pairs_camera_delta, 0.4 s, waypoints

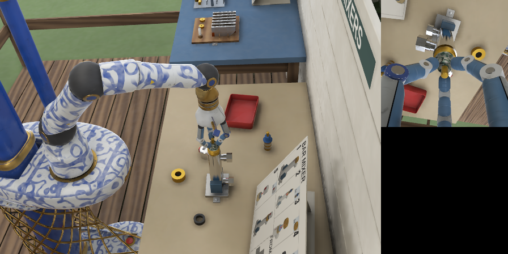R 71 42 1399, 12 73 68, -94 -15 32, 21, tips 0 -17 147, 16 9 147, -16 9 147. Base. Camera 1227, -11 -72 -68

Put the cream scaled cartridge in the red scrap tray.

position x=+1 y=+7 z=+8 rotation rx=-0.1 ry=+0.2 rz=-0.2 grip=-19 thumb thumb_x=+0 thumb_y=+18 thumb_z=-9 index index_x=-22 index_y=-13 index_z=-13 middle middle_x=+22 middle_y=-12 middle_z=-13 | base forward=+0 left=+0 turn_left=+0.0
